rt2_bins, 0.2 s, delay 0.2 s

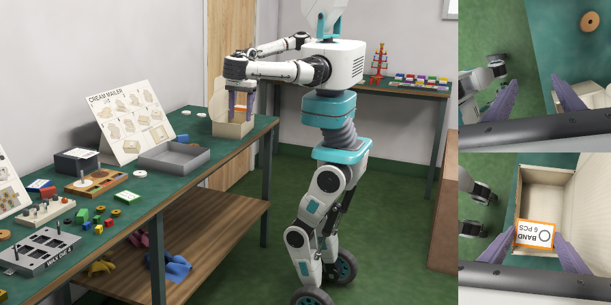R 492 -50 120, -4 33 -94, 99 11 0, 79. L 371 201 141, 0 1 -100, 100 1 0, 70. Base. Camera -543 1942 696, 46 -82 -34, -87 -49 1

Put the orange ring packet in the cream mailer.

0 128 137 97 127 128 130 102 128 128 128 128 128 128 115 128 128 128
